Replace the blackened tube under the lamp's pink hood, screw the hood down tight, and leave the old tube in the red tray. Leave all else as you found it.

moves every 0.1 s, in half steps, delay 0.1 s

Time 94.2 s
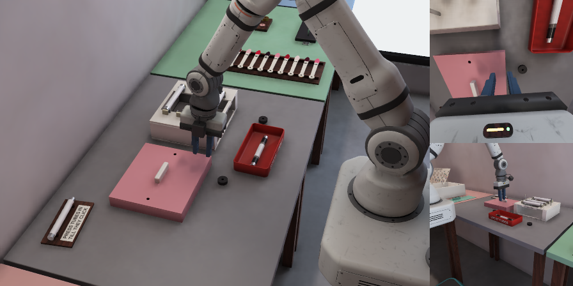C539 R482729521493600501596507472025e534595495

R382504443501494510503
R382504443501496510500
R382504443502496508504
R383506441502494508500
R383506441502494508500
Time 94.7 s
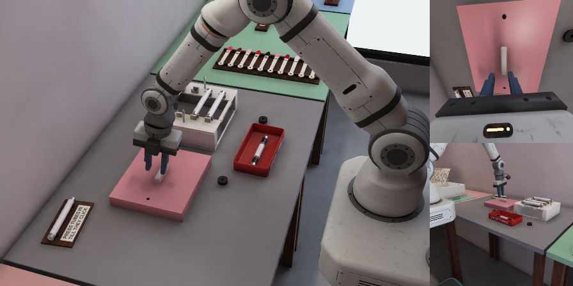C539 R452730506486599502596514476029e520603486

R382508443502494508500
R382508443500496507500
R382510443500496507503
R384510444500496507500
R389510447502496508500
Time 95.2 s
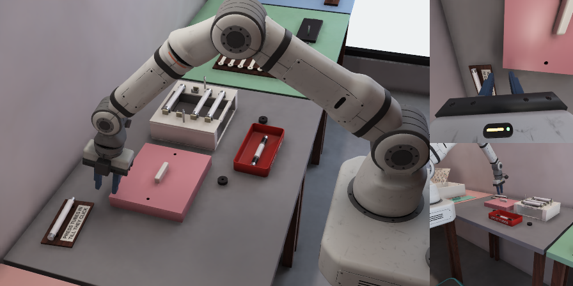C539 R423732491480598502596520480032e507617478

R400510452
R426510464
R452510479501498503500
R478506490
hold
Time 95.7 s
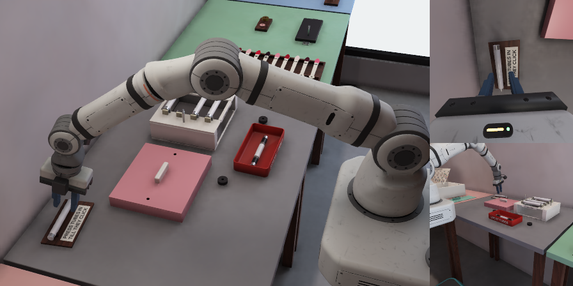C539 R401735480477597502596523483032e497634472

hold
hold
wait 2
R499506502500500500497
R496514502500502500494
R493524503
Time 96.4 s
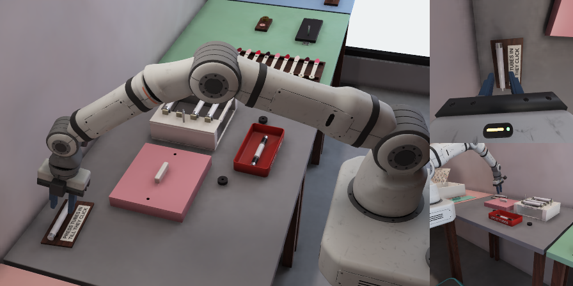C539 R400735479476597502596524483031e497635472

R492530502
R493530500
R494526501
R496520500
R494514501
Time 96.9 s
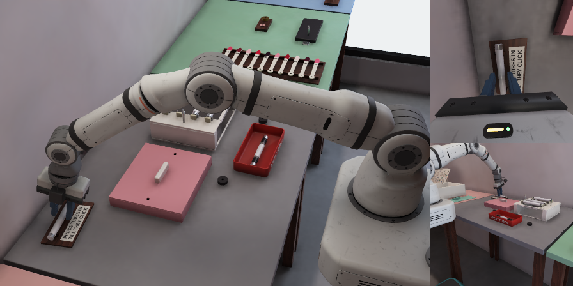C539 R398742480476597502596524482026e494642472

R497508501
hold
hold
R500498500500500500474
R500500500
hold
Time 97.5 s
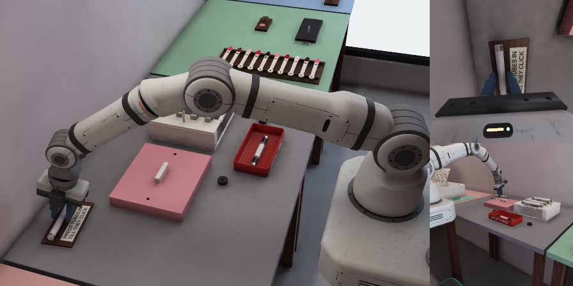C539 R398744480476597502595524482026e494644472

hold
hold
hold
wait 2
R501494498
R501490498
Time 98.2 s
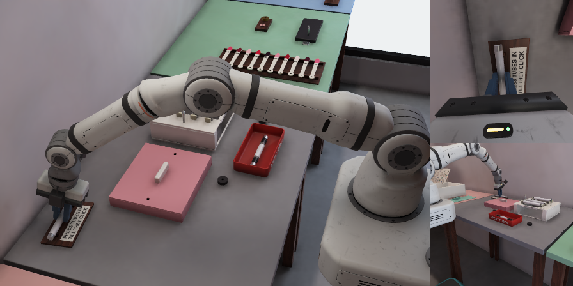C539 R398744480476597502595524482014e494644472

R500484500
R502482504
R514474519
R532468539498500499500
R550460566498502496500
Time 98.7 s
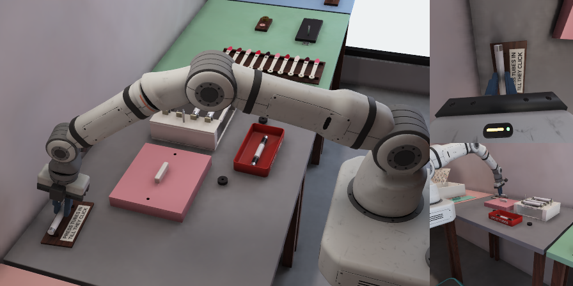C539 R399739482476597502595524482014e495640473

R565462587
R573464597499504494500
R578466600498504492500
R577468602498504492500
R577472602498504492500
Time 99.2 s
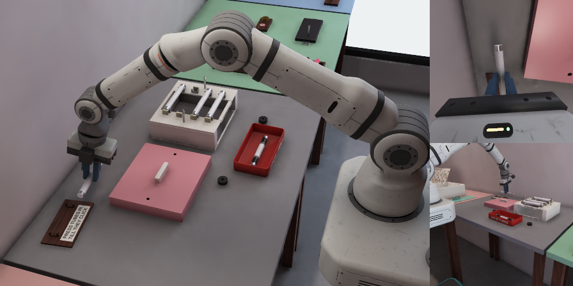C539 R416730505481598501596519479014e503625484

R577474602498504492500
R576474599497504491500
R577476602497504491500
R577476602498504492500
R579478603498506492500
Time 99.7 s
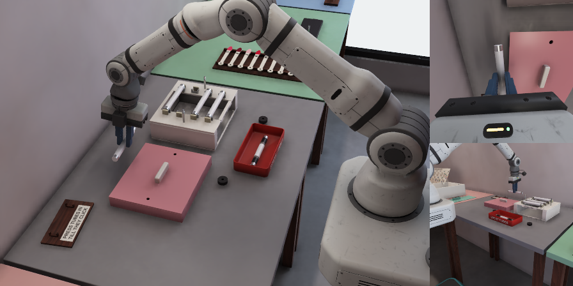C539 R435724531487599499596512476014e513617498

R577480602498506492500
R577482602498504492500
R579484603499504490500
R579484603500504493500
R577488602500504493500
